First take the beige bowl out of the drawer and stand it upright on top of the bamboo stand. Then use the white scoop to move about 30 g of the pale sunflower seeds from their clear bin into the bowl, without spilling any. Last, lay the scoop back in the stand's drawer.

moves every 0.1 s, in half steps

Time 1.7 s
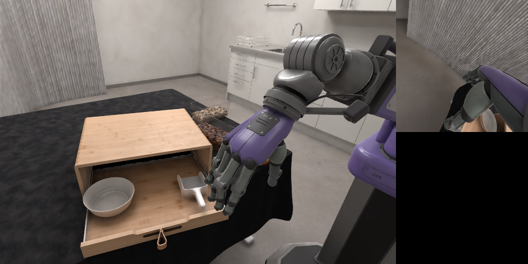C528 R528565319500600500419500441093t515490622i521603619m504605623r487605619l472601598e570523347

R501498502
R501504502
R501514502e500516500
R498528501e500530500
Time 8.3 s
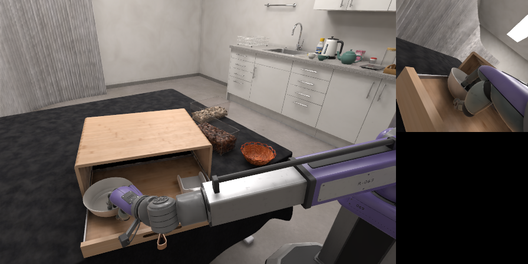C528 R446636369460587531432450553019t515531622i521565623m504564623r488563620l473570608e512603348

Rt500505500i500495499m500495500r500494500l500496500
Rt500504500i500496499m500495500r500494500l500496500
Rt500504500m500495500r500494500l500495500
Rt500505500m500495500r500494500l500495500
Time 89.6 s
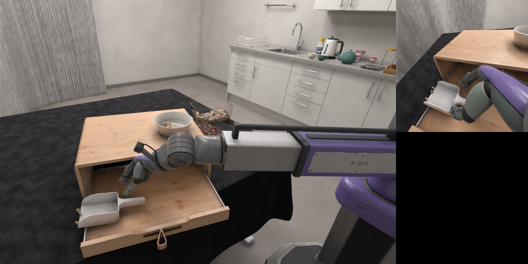C528 R454615376443576468464512593052t515514622i523580623m506581623r491532578l482532570e521577369

hold
hold
hold
hold
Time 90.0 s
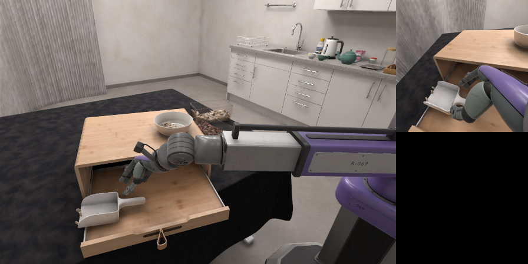C528 R454615376443576468464512593052t515514622i523580623m506581623r491532578l482532570e521577369

done
